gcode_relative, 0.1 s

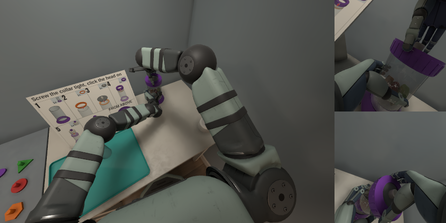R 680 -125 176, -1 1 -100, 94 -34 -1, 81, tips -5 -13 99, 23 88 104, 7 94 104, -9 94 100. L 671 -131 88, 72 -64 -25, -66 -75 2, 81, tips 11 10 103, 18 -85 105, 4 -85 105, -10 -85 103. Base. Head -20 54. Camera 124 -26 612, 55 -20 -81, -34 -94 0

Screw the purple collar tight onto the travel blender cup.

T1 G91 G1 X0.0 Y0.0 Z0.0 A0.0 B0.0 C0.0 S76.3
T2 G91 G1 X0.0 Y0.0 Z0.0 A0.0 B0.0 C0.0 S67.4
